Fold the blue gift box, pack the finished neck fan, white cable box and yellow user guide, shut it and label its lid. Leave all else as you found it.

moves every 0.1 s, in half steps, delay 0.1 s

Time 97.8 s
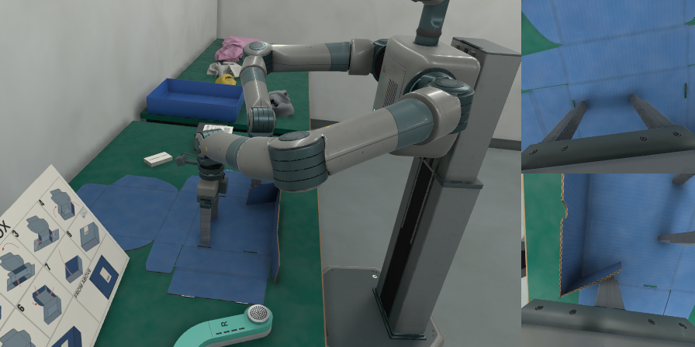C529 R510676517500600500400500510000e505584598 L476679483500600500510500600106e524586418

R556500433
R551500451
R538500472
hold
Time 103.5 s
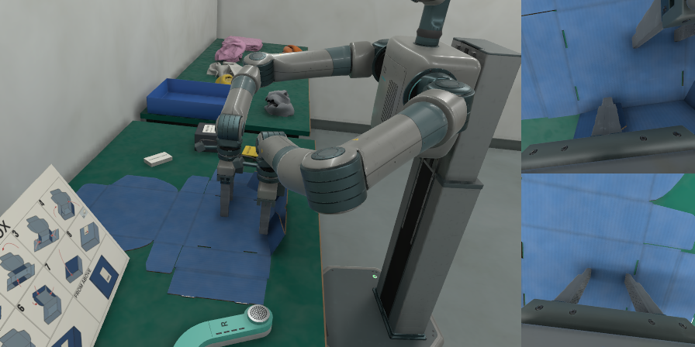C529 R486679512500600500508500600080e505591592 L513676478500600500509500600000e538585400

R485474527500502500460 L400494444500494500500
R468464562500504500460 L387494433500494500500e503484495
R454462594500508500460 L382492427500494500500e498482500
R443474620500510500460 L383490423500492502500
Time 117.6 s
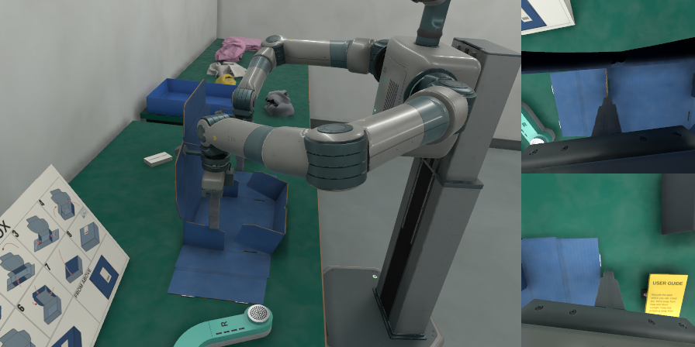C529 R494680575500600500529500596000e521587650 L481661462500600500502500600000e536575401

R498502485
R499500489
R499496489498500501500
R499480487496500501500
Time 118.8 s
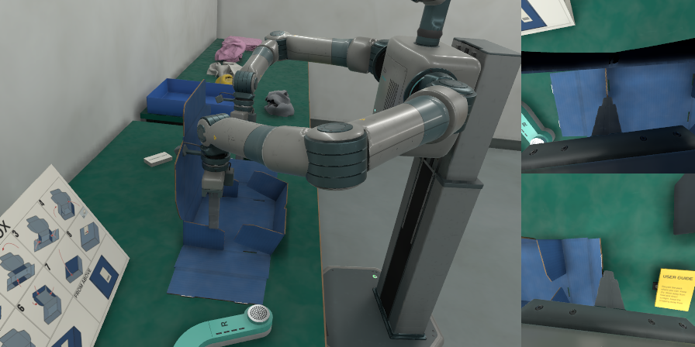C529 R493664562498598478528521594000e523583654 L481661462500600499502501600000e536575401

R492512418495492503500 L498518500
R497534448500494502500
R500552477502496500500
R502568500506500500500
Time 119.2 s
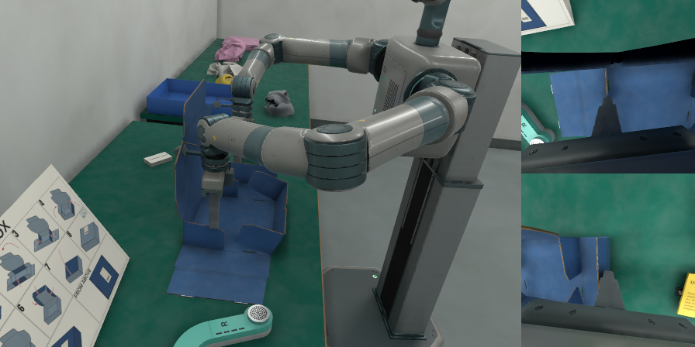C529 R492668553498597477524523594000e518586647 L481661462500600500502500600000e536575401

R501572511508502500500
R502564509509502498500
R500550502508502500500
R500532492506500500500
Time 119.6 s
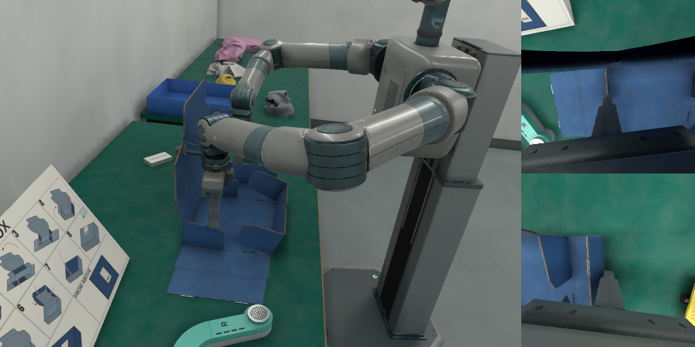C529 R492677555498598481525518595000e518590645 L481661462500600500502500600000e536575401

R500516484502498500500
R499494481
R499476477494498500500
R499456471481496503500
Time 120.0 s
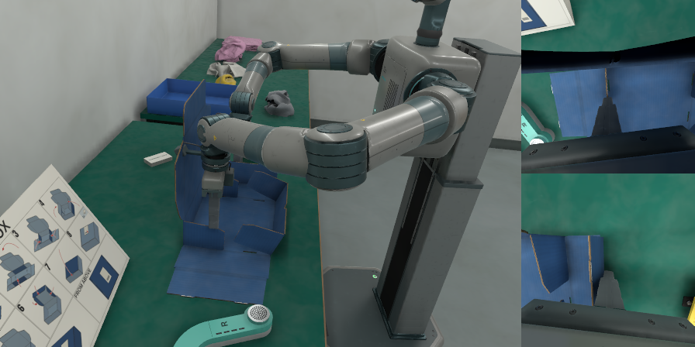C529 R492678554499599483524517595000e517591643 L481661462500600500502500600000e536575401

R497436462468496504500e519490538
R495428453457494506500e529498550
R495428447453494507500e532504553
R497448454461496507500e525508539
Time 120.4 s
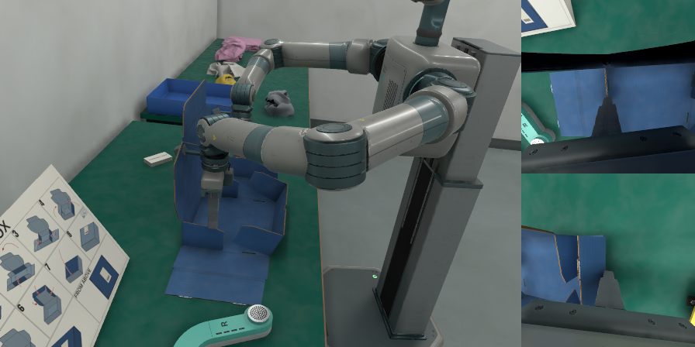C529 R492668549498594466521533592000e521589650 L480661462499600499501501600000e536575401

R498472468476498504540e515510522
R499490481487498503540
R499498485494500500540
R496508491498500501540
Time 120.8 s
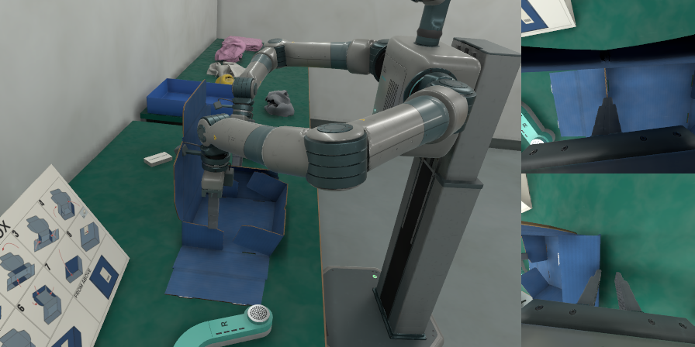C529 R492663546496590456519544588041e523590654 L480661462499600499501501600000e536575401

R496510493500500500540
R495512497502502500528
hold
hold
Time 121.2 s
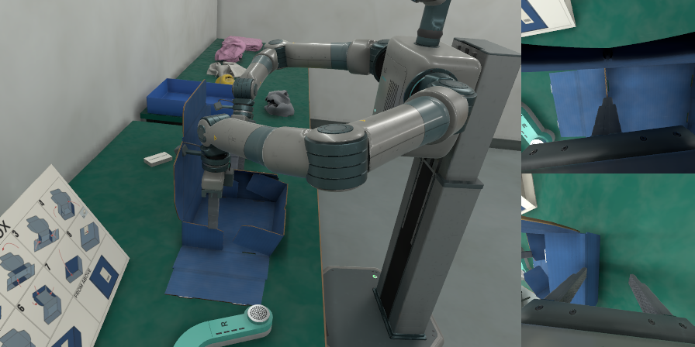C529 R492664545496589454518546587100e523591654 L480661462499600500502500600000e536575401

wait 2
R494496490501496504500
R494486474496490507496
R492480451493488511500
R493480430494488509482
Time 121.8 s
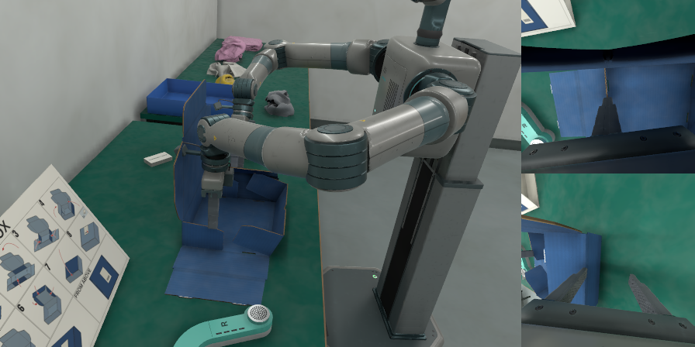C529 R491663543496588452514548587096e523591653 L480661462499600500502500600000e536575401

R492486416496492507500
R494496410499494504487
R495506414508498502500
R495522422517498498500
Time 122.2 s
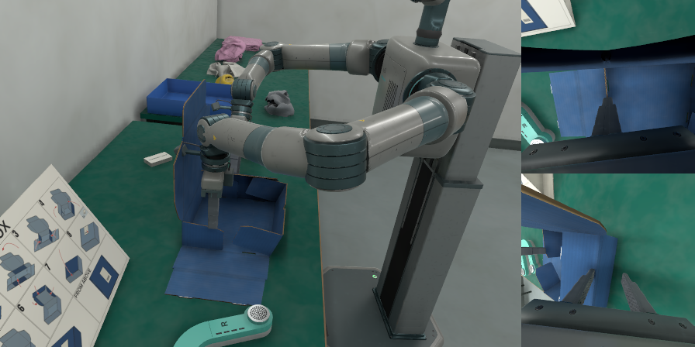C529 R490660532495587450509550586064e518592644 L480661463499600500502500600000e536575401

R496536439528500497500e451486391
R497542462538500497490e455478392 L501514494
R501544488542500496500e460470395 L501496494
R500546506546500497488e467476401 L505472497500500498500
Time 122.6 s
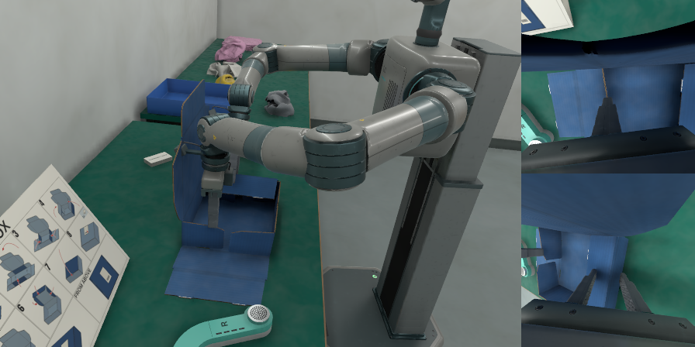C529 R489664523496593462509538592055e510589628 L480661463499600501502499600000e536575401

R503546513547502495500e471478400 L518448517506508500500
R503550513546500497495 L534430546516518504500
R504554516544500497500 L553442569523526506500
R503558513540500498495 L562464583527532509500
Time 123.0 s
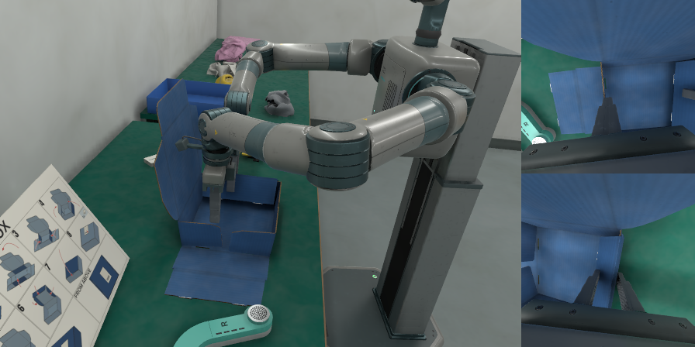C529 R489670523498599485510515598039e506585613 L483654466499600505507495600000e539572398

R502544515530500497497 L568482591531534510500
R503528513517500498495 L571488594531536510500
R504510517 L573490595533536508500
R503504519502500500475 L575490597533536508500e519520482
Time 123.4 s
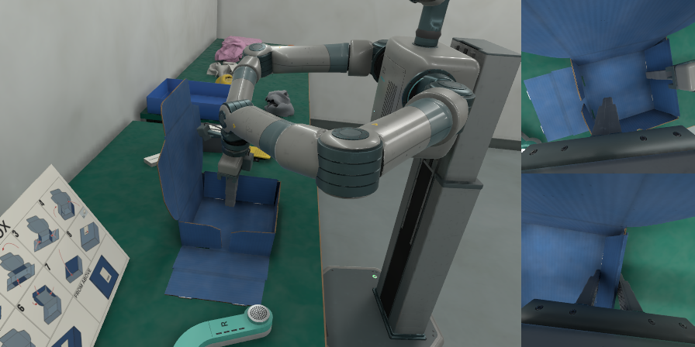C529 R489676524500600499510501600032e505586606 L492651477496598518523483596000e542574395

R503502519 L575492595533536508500
R503498511 L573492594535536509500
R502498509 L574492599535536509500
L574494609533534508500
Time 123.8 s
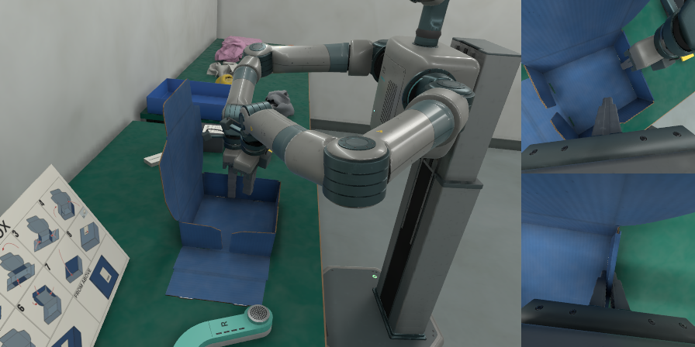C529 R490677527500600500510500600009e505586607 L504650494497592538544467584000e545579393

L569496630529530507500
L560504647521524505500e437538561
L545526641514516503500e425538576
L529548616508508502500
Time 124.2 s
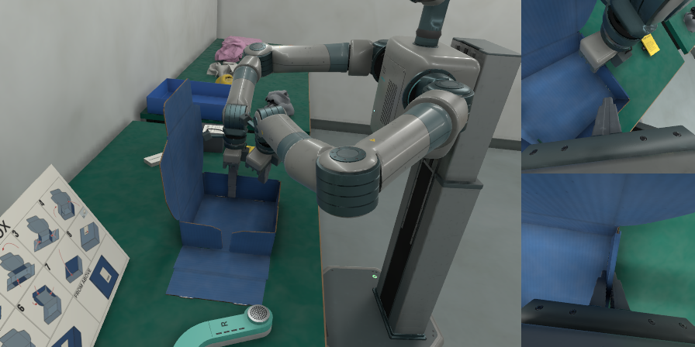C529 R490677527500600500510500600008e506586607 L514650513500586551558458570000e538584400

L517556574
L509552539
R502502500 L505544514
R502506500 L503538505
